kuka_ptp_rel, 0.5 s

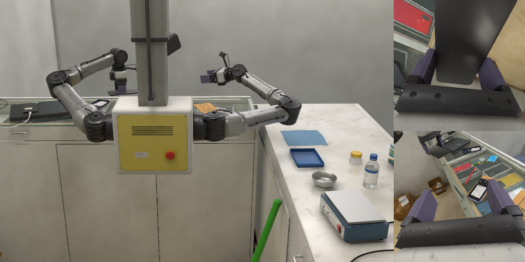R joints 88 65 -69 109 -41 38 -42, 522 -209 258, 34 92 -17, 94 -34 0, 90. L joints 108 42 -86 94 105 -104 -15, 530 220 187, 0 0 -100, -94 -34 0, 77. Torso joints 271. Base. Camera -1763 -186 866, 93 1 -36, 1 -100 -1

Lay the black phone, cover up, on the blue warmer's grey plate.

L: GRIP(70.8)
SET_base({forward -13.5, left 0.3, turn_left -3.39})
